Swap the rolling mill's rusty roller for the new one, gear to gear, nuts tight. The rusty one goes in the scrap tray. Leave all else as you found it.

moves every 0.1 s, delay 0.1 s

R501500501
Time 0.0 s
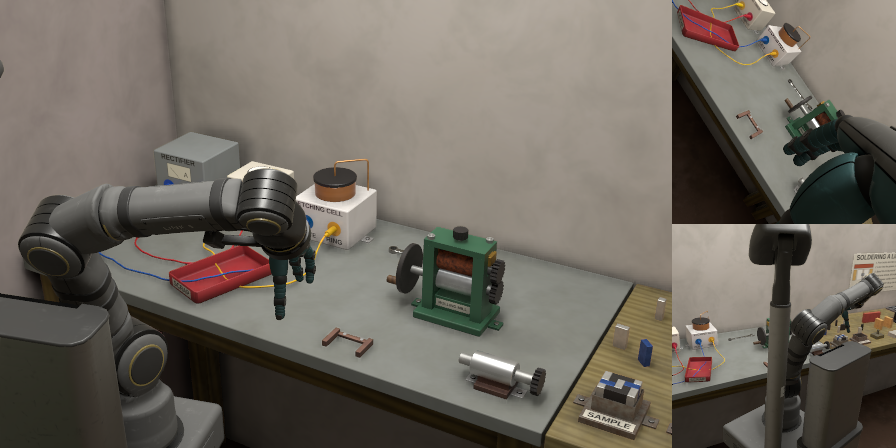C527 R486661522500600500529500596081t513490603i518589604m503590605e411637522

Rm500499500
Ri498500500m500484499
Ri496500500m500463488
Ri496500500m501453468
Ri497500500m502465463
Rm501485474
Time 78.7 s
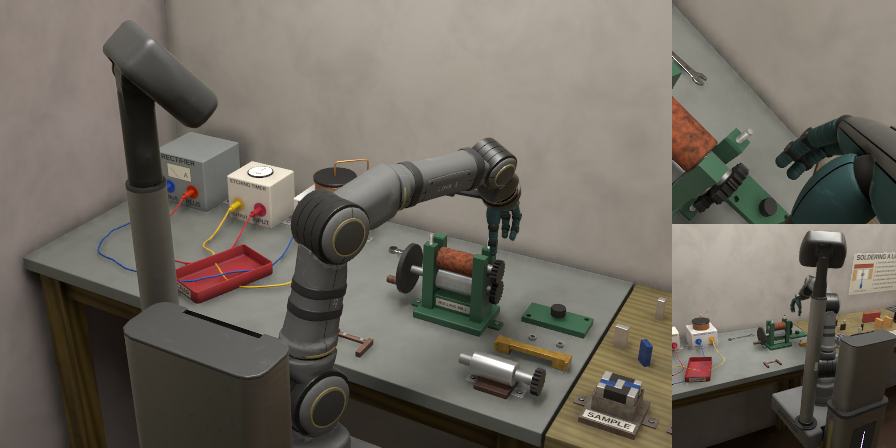C527 R571687612500600500552500585055t512506605i518573606m504573605e499645540

R469513541
R476526533
R486540520
R494548509
R499549502
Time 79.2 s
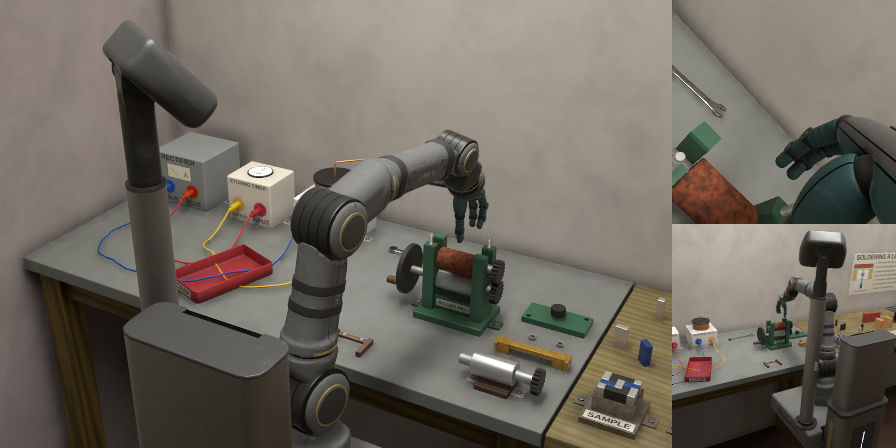C527 R560693627500600500552500585055t512506605i518573606m504573605e499645543

R500543499
R501533499
R501522499
R501512500
hold
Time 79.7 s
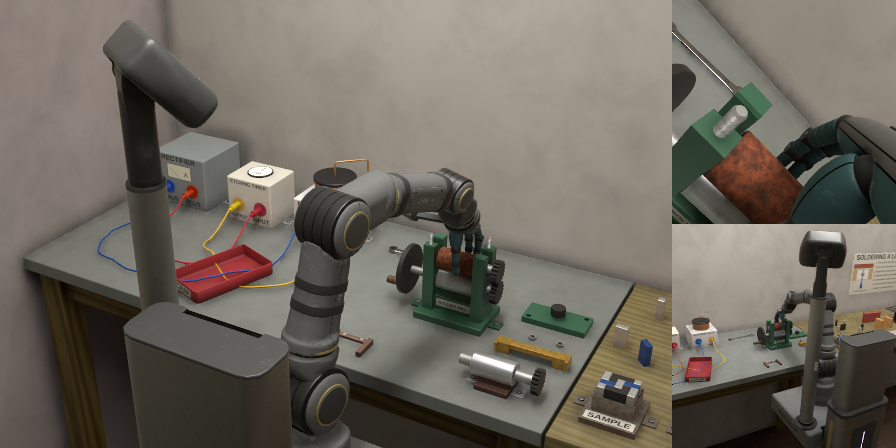C527 R560709627500600500552500585055t512506605i518573606m504573605e500645544

hold
hold
Rt500503500i500498500m500497500
Rt500505500i500496500m500495500
Rm500495500
Rt500504500i500496500m500495500
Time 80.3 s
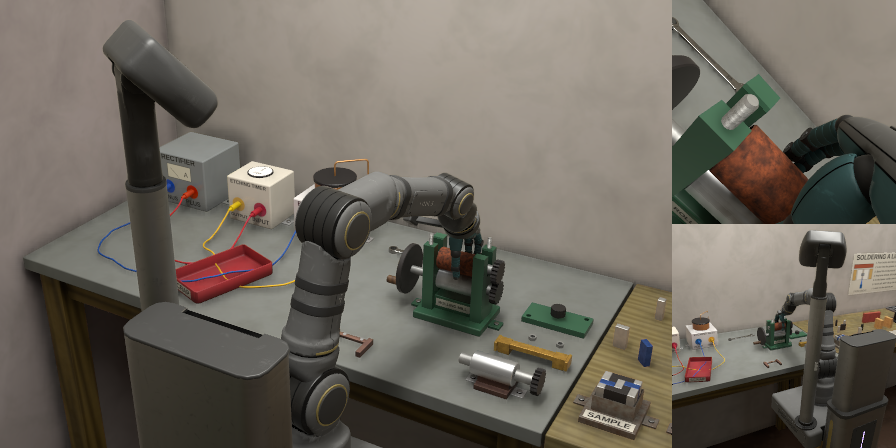C527 R560711627500600500552500585052t512507605i518572606m504571605e500645545

Rt500504500i500496500m500495500
Rt500504500i500495500m500495500
Rt500504500i500495500m500495500
Rt500504500i500494500m500495500
Rt500504500i500494500m500499500
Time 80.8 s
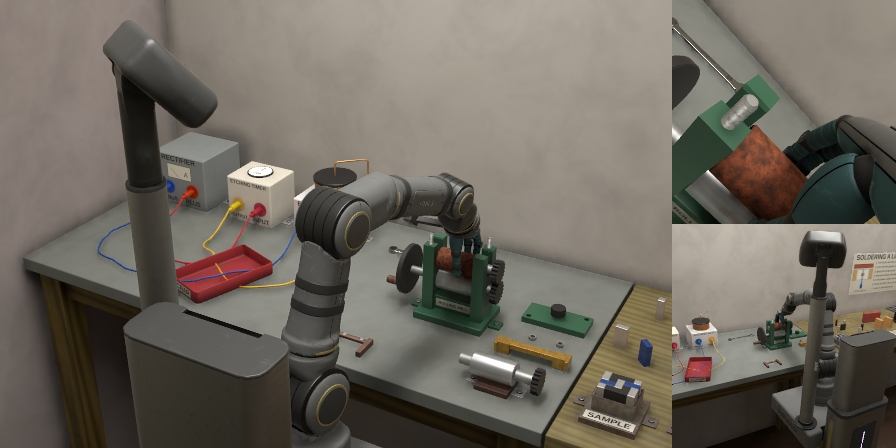C527 R560710627500600500552500585038t513514605i518564606m504563606e500645545

Rt500499500i500496500
Rt501508499i499494499m500496499
Rt501518496i499489497m500492498
Rt502524493i499484495m500490497
hold
Rt502523494i500483496m500489497
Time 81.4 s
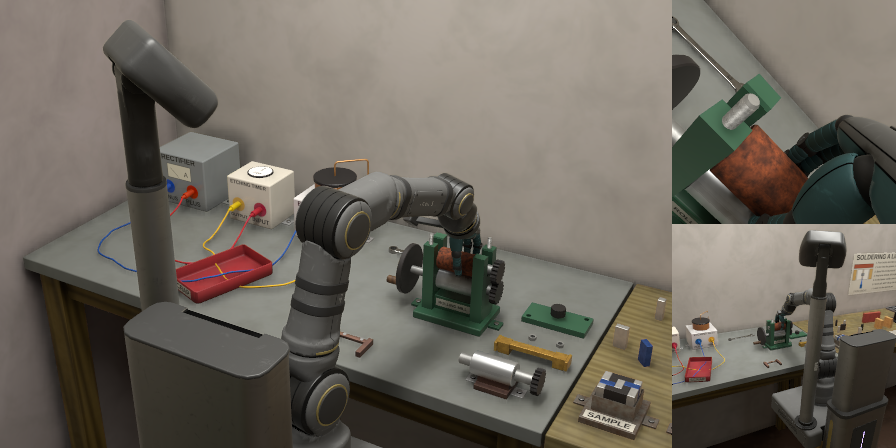C527 R560711627500600500552500586031t513517604i517560605m504561606e500646545

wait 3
R500495500
R500490500
R500482500
R500473499
R500467499
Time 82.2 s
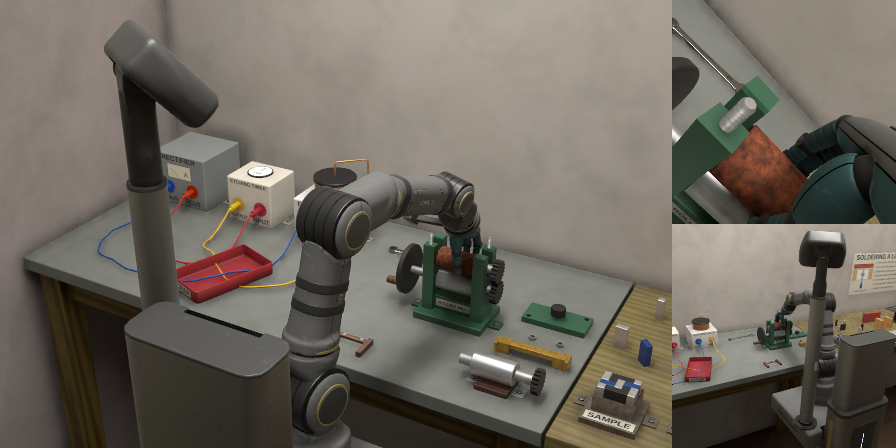C527 R560710627499600499552501585031t513517604i518560606m504560606e500646545

R500462499
R500461499
R500461499
R501464499
R499465500
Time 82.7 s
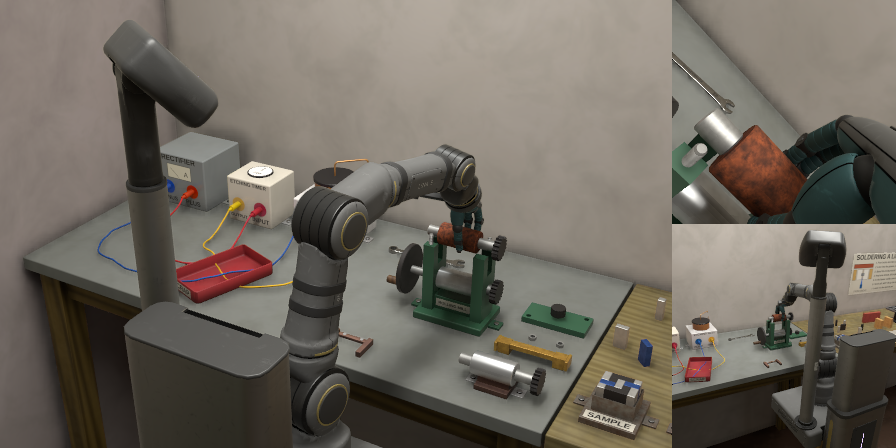C527 R560696627500600500552500585031t513517605i518559606m504560606e499645543

R490467503500498500500
R477470508500495500500
R460476513500491500500
R447483517500489500500
R437492520500487500500
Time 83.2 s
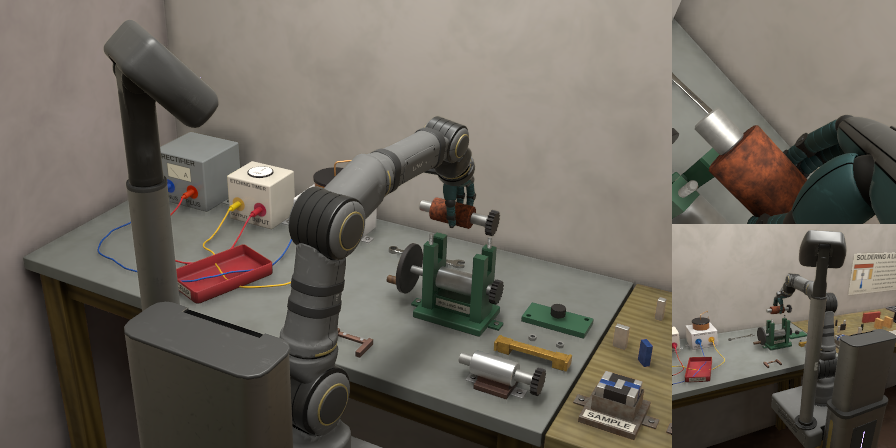C527 R554685629500600500548500588031t513517605i518559606m504560606e497645542

R434499521501487500500
R433505522500487500500
R434508521500487500500
R434511521500486500500
R434512521500486501500
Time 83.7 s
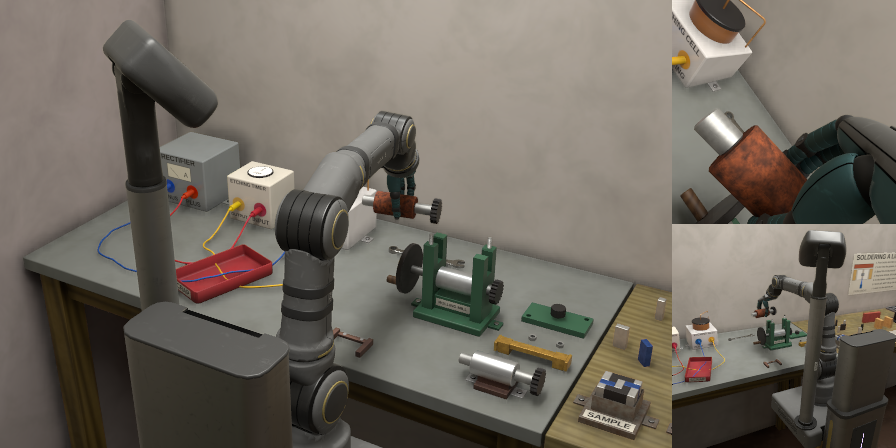C527 R528686638500600500532500595031t513517605i518559606m504560606e492644540

R434513521500486501500
R435515521500487501500
R435516520501487500500
R436517520501487500500
R436518520501486500500
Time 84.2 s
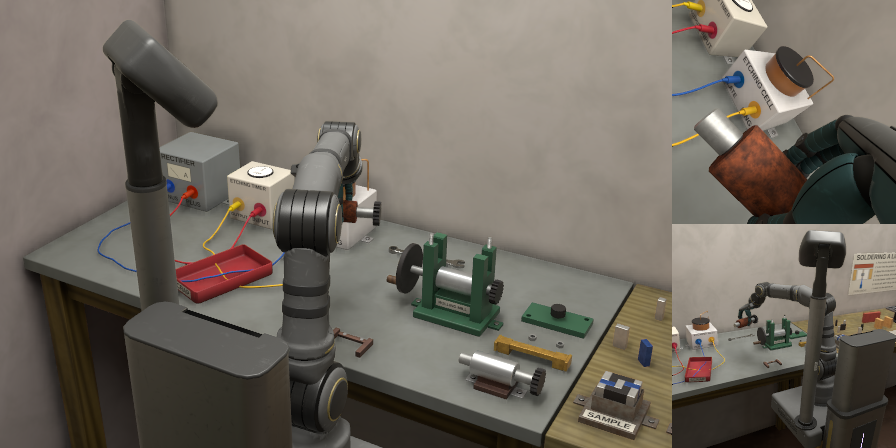C527 R504692646500600499515501599031t513517605i518559606m504560606e491644543

R437520520500486501500
R437521520500487501500
R437522520500487501500e503510531
R438524519500487500500
R439525519501486500500
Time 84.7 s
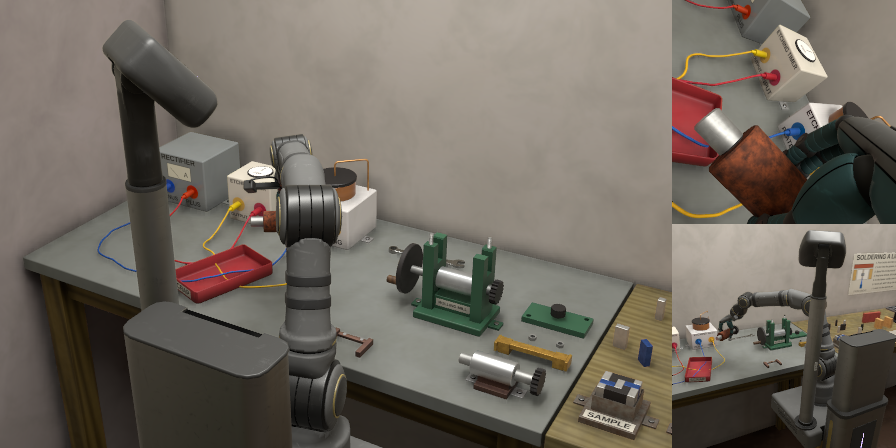C527 R475702655500600499494501600031t513517605i518559606m504560606e491647552

R441527519501486500500
R442529518501487501500
R448531516500488501500
R456531513500489500500
R470528509500491500500
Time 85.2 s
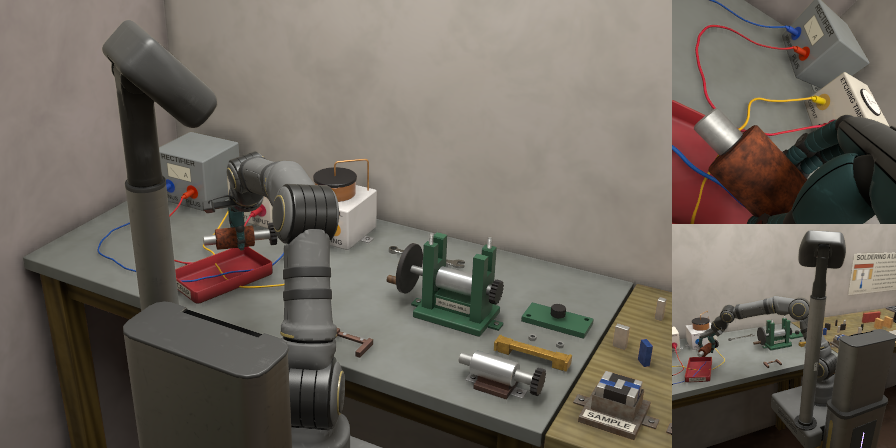C527 R450715664500600500476500597031t513517605i518559606m504560606e489654567

R483522505501494500500
R493512502
hold
hold
R501496499
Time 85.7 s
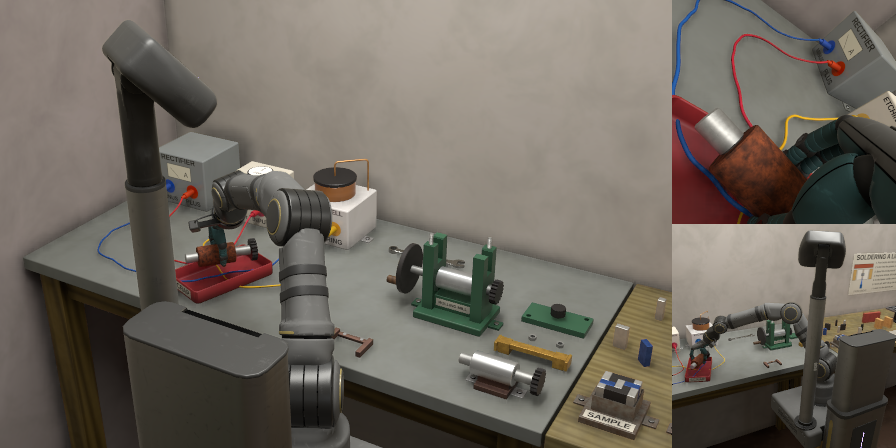C527 R442725666500600500468500595031t513517605i518559606m504560606e487658574

hold
hold
hold
hold
R501495499
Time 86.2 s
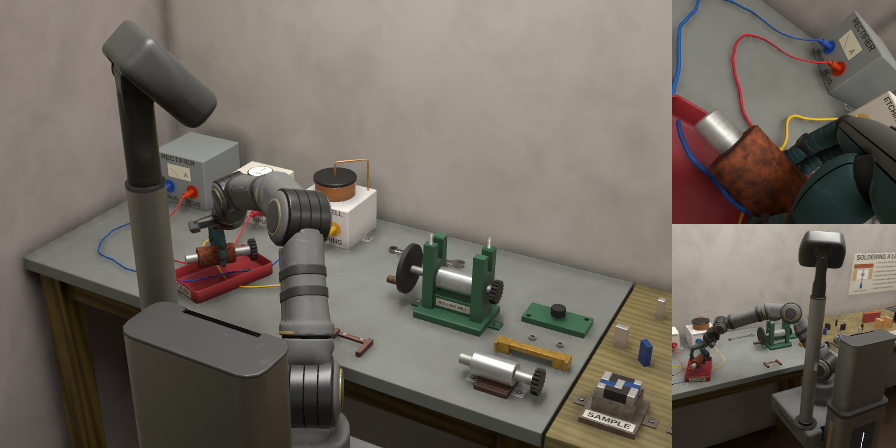C527 R442725666500600500468500595031t513517605i518559606m504560606e487658574

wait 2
R501503500500499500500
R500510501500498499500
R501516501
R500515500t501524493i499484495
R501511499
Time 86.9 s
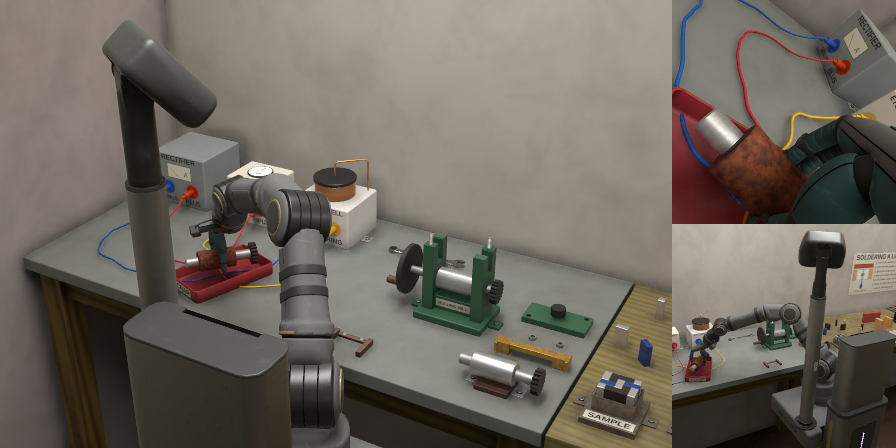C527 R442728667501600500466500594031t513517605i518559606m504560606e487659575

R500509499t501519495i499488496m500492497
R501505499t500506499i500496499m500497499
Rt500499500i500501500m500501500
Rt500499500i500501500m500501500
Rt500499500i500501500m500502500
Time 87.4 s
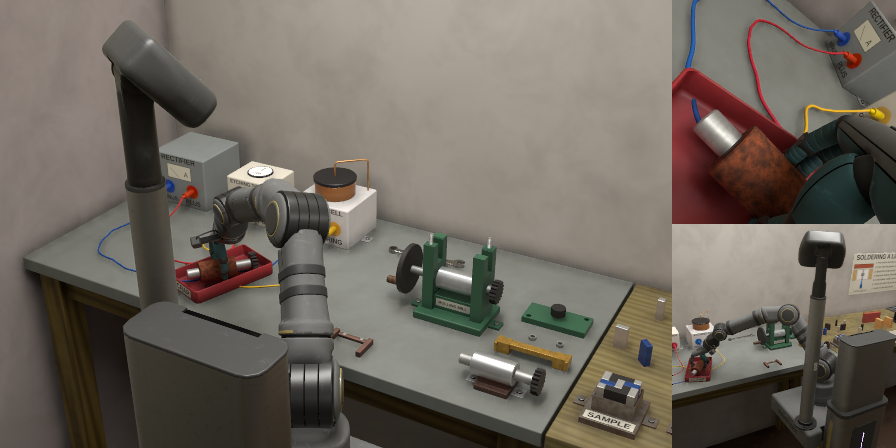C527 R442733667501600500466500594034t512515605i518561606m503561606e486660576

Rt500499500i500502500m500502500
Rt500497499i500506499m500506499
Rt501493499i500510499m500508499
Ri500507499m500506499
Rt500498500i500503500
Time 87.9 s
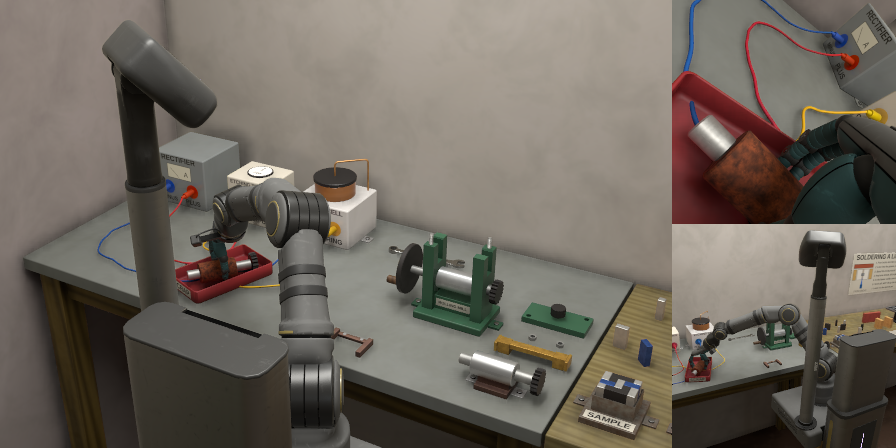C527 R442732667501600500466500594046t513509604i518568605m503568606e486660576

Rt500501501
Rt500502500i499499500
Rt500502500
hold
Rm500499500
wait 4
R501500500
hold
hold
R501491500
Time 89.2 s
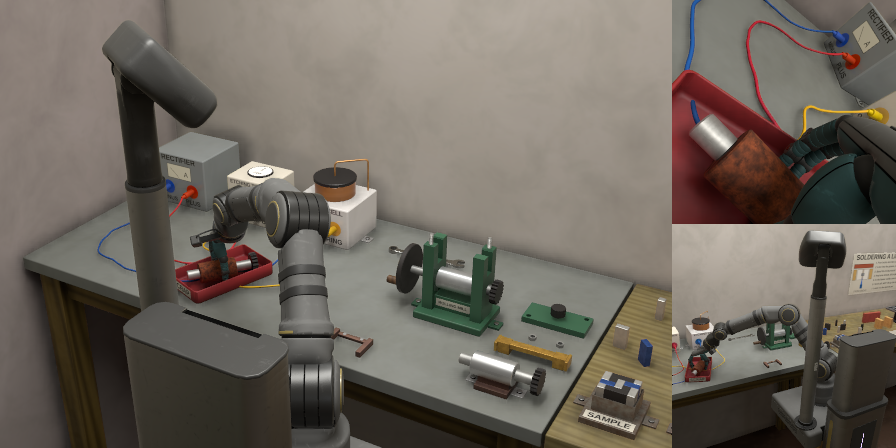C527 R442733667501600500466500594049t513508604i517570605m503570605e486660576

R501482500
R501469500
R503462498t500498500i500502500m500503500
R512461491500504500500t500497500i500503500
R525466482500508500500
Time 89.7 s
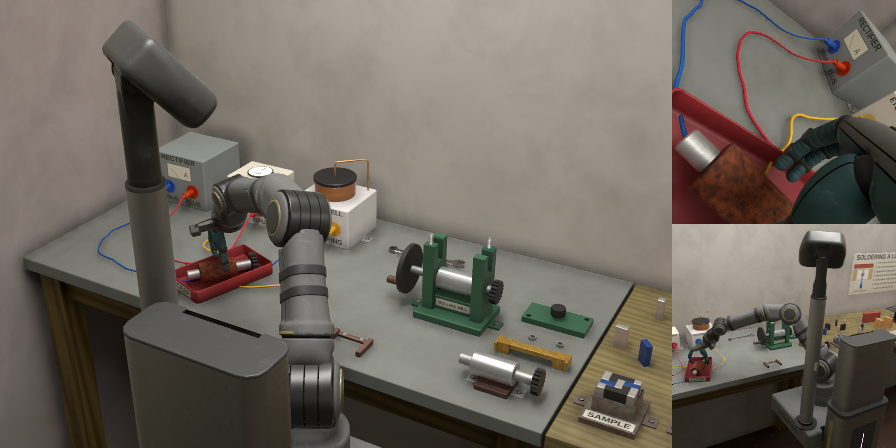C527 R442725667501600500466500594050t513508604i517570605m503570605e487659574

R539473471500512500500
R550478463500514500500
R557483458500515500500
R559486457500516500500
R560489456499517500500
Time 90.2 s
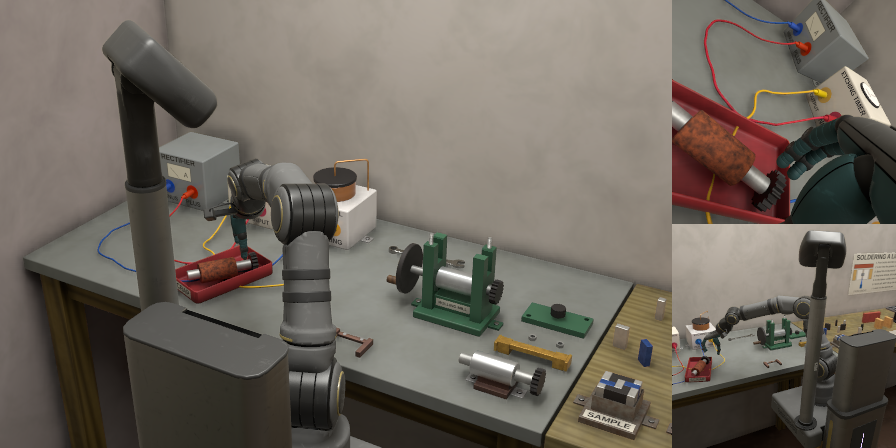C527 R456714656501600501481500598054t513506604i517573605m503573605e490649558

R560491456499517500500
R561492456499517500500
R561493456499516500500
R561494456499516500500
R560495455499516500500
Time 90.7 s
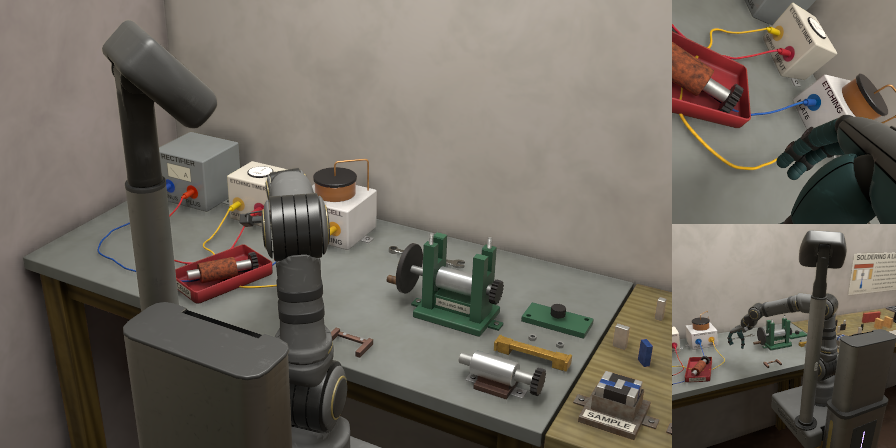C527 R480710638501600500504500600054t513506604i517573605m503573605e487644536

R561495455500516500500
R561496456500516500500
R561496456500516500500
R560497456499517501500
R560497456499517500500
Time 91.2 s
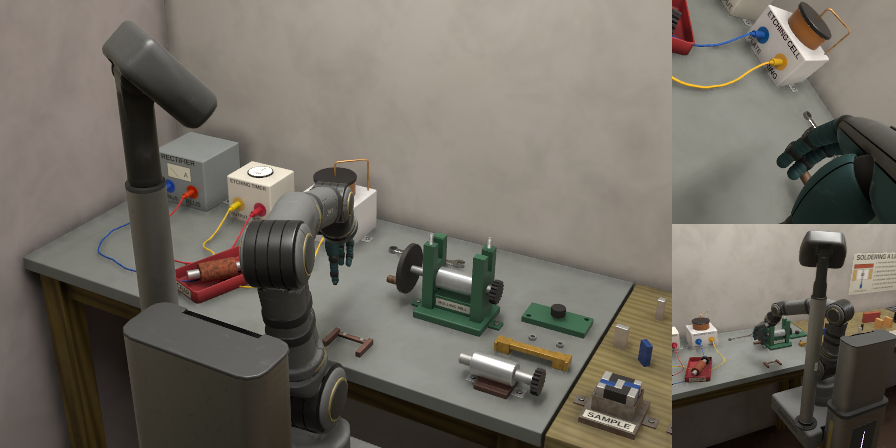C527 R502708622500600501524499597054t513506604i517573605m503573605e481645520

R560498456499516500500
R561498456499516500500
R561499456500515500500
R561499457500511500500
R560500456
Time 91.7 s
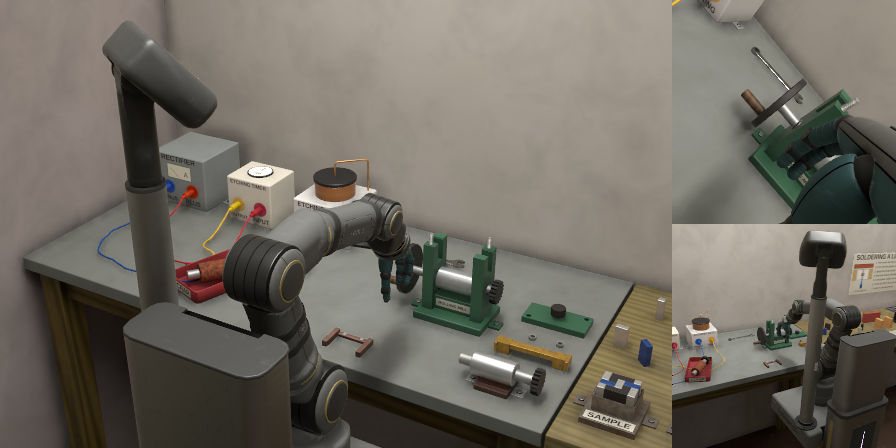C527 R529707602499600500547500588054t513506604i517573605m503573605e477647512

R560501457499503499500
R561502456
R560506457
R559511458
R551521463
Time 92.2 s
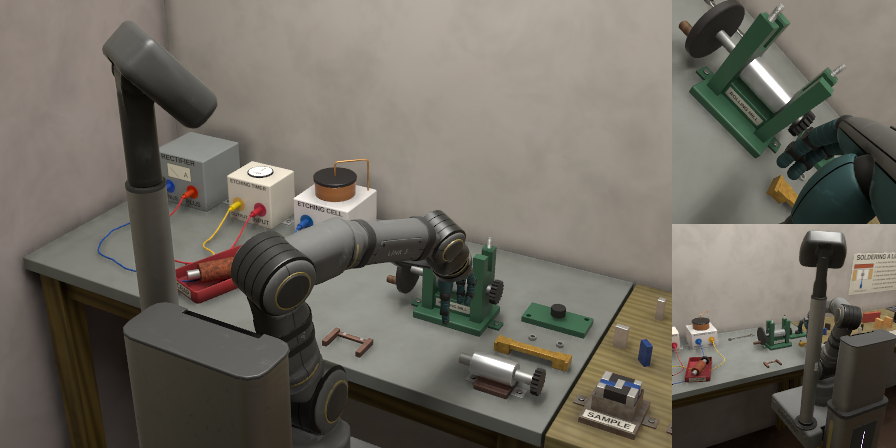C527 R553708584500600501552500585054t513506604i517573605m503573605e481647512

R541530471
R526533481
R514531490
R506521496
hold
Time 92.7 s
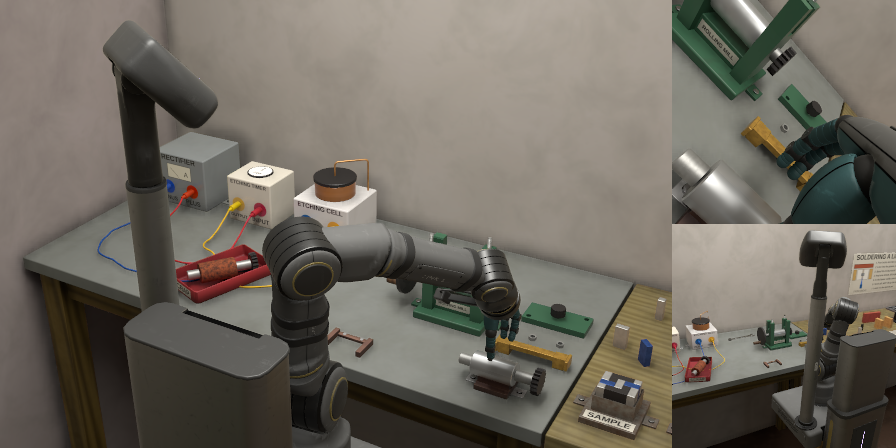C527 R568719573500600500552500585054t513506604i517573605m503573605e490645518

hold
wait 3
R500500501
R500500502
R500501502
hold
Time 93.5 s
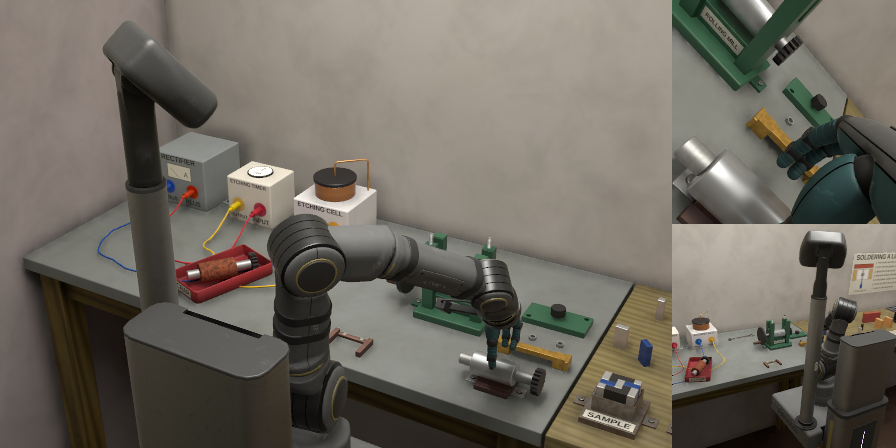C527 R568721572500600500552500585054t513506604i517573605m503573605e491645519

hold
hold
R500510499
R501521498500501501500
R501527498
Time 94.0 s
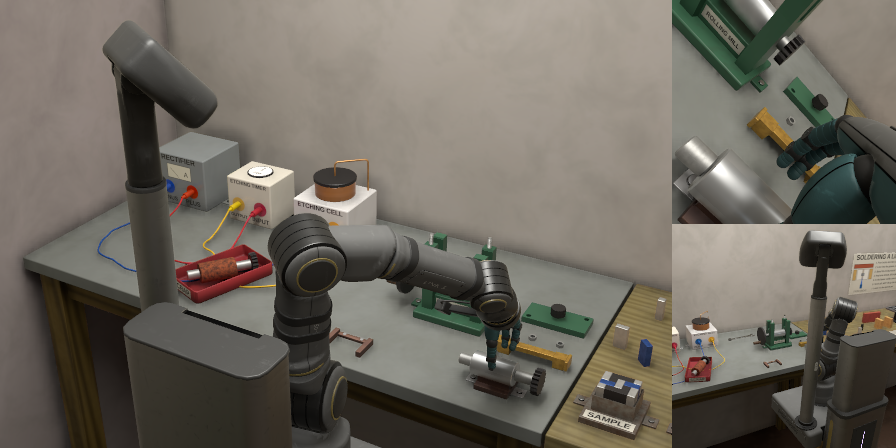C527 R568723572500600500552500585054t513506604i517573605m503573605e491645520

R501525499
R500517500
R500510500
hold
hold
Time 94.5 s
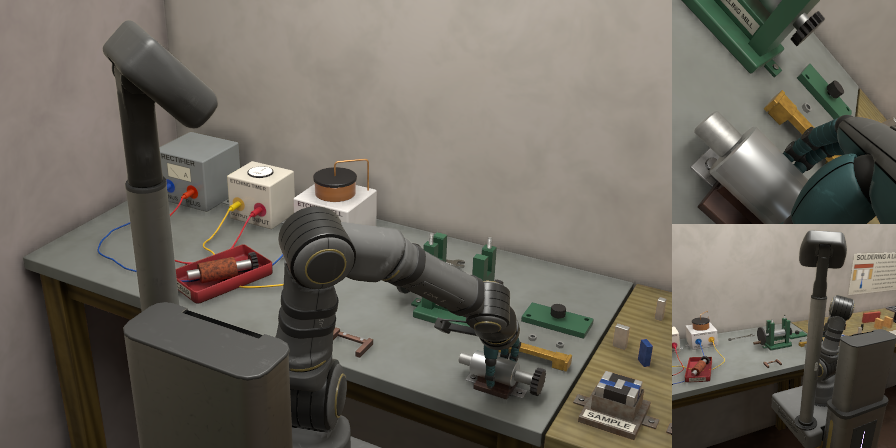C527 R568731572499600500553500585054t513506604i517573605m503573605e494644524

hold
Rt500504500i500496500m500497500
Rt500506500i500494500m500495500
Rm500495500
Rt500505500i500495500m500495500
Rt500504500i500495500m500495500
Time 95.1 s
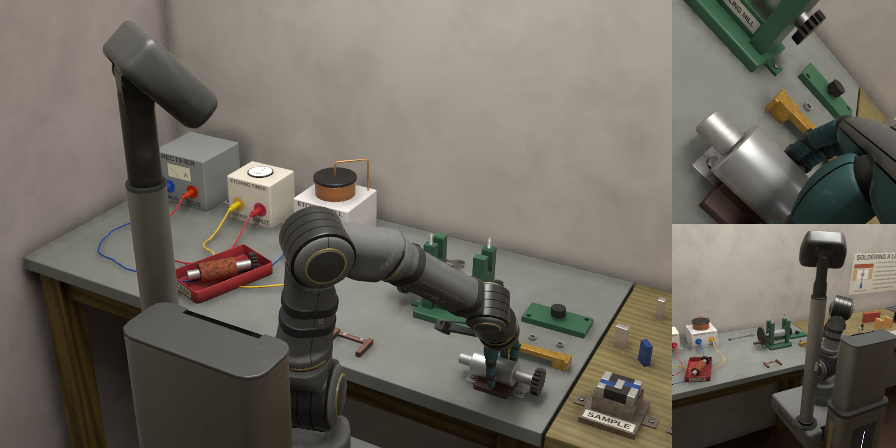C527 R568731572499600500553500585045t513510604i517568605m503568605e495644524

Rt500504500m500495500
Rt500504500i500498500m500495500
Rt500504500i500501500m500501500
Rt500504500m500501500
Rt500503500i500498500m500497499
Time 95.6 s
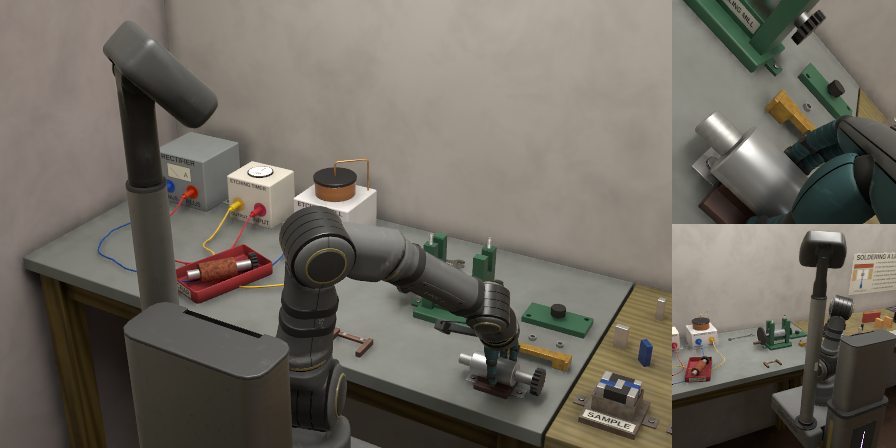C527 R568731572499600500553500585036t513516604i517565605m503564606e495644524

Rt500511498i500491499m500493498
Rt501519495i500485498m500490498
Rt502522494i500485497m500490498
Rt502523493i500485496m500489497
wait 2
R501495500
R501491500
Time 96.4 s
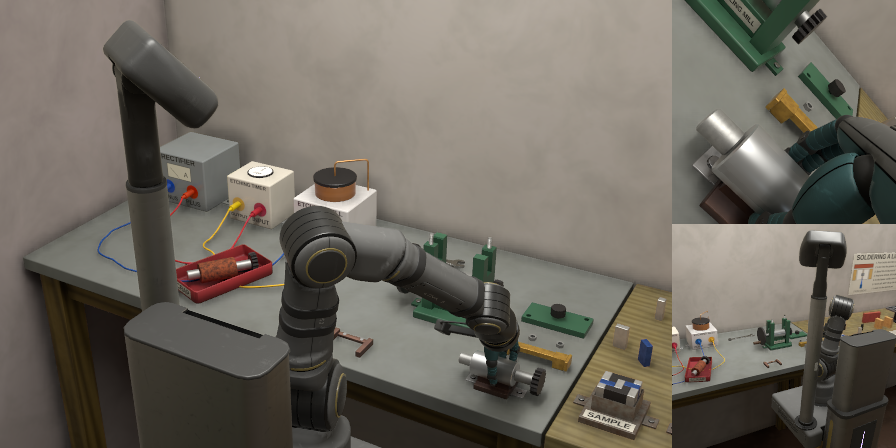C527 R568731572499600500553500585031t513519604i518562605m503562605e495644524

R501484500
R501475501
R500464507
R499451513
R497443524
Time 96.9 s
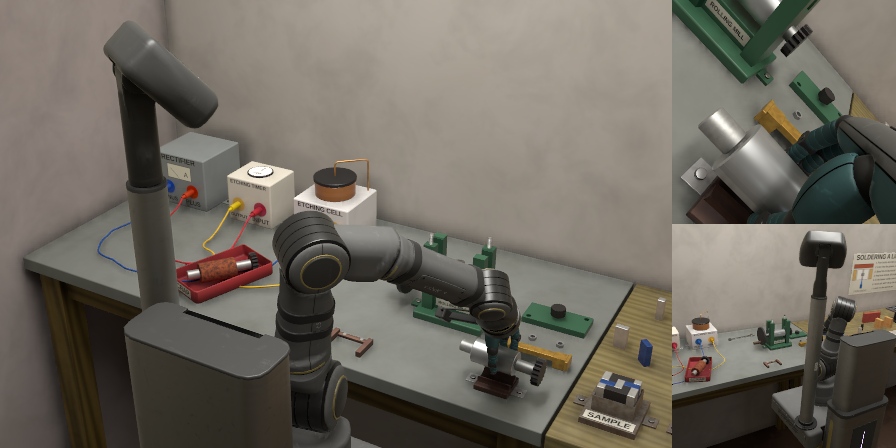C527 R568724573499600500553500585031t513518604i518562605m503562605e492644521

R495440533
R494442542
R493445547
R492449551
R492452553501499500500
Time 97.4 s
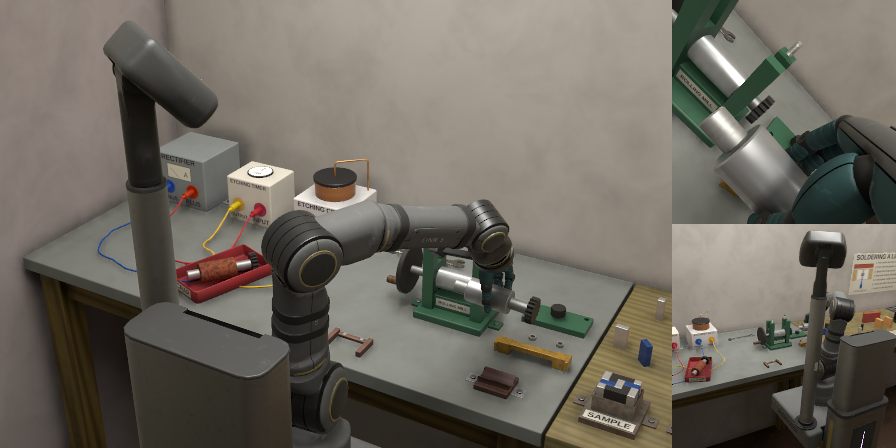C527 R566702587499600500553501585031t514518604i518562605m503562605e490644521

R491457556
R491461558
R490470561
R490479563
R490494560
